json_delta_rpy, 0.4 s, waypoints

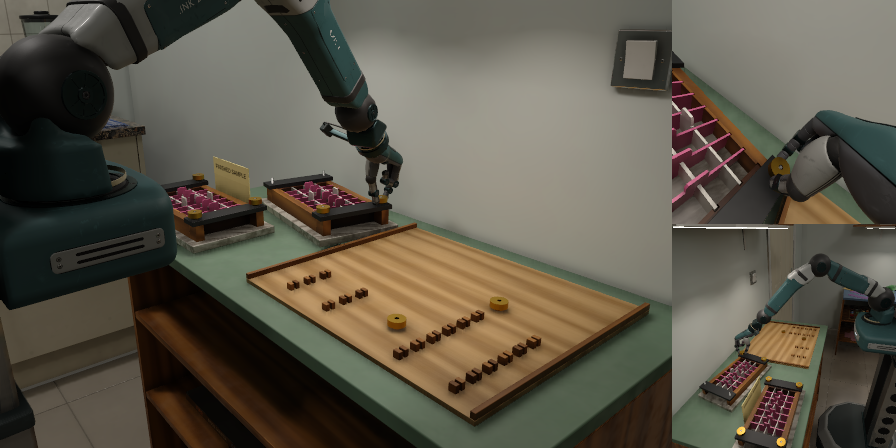R 728 185 898, 3 18 -98, 100 2 4, 10, tips 9 29 124, 15 63 125, 7 45 63. Base. Camera -125 -663 1254, 62 72 -33, 76 -65 -1

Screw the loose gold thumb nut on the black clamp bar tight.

{"arm": {"position": {"x": -0.1, "y": -3.1, "z": -0.6}, "rotation": {"roll": 0.4, "pitch": -0.2, "yaw": -0.8}, "grip": 0.00, "thumb": {"thumb_x": 16.2, "thumb_y": 28.2, "thumb_z": -11.1}, "index": {"index_x": 5.0, "index_y": -25.1, "index_z": -11.0}, "middle": {"middle_x": 0.0, "middle_y": 0.1, "middle_z": 0.0}}, "base": {"forward": -0.1, "left": 0.0, "turn_left": 0.0}}
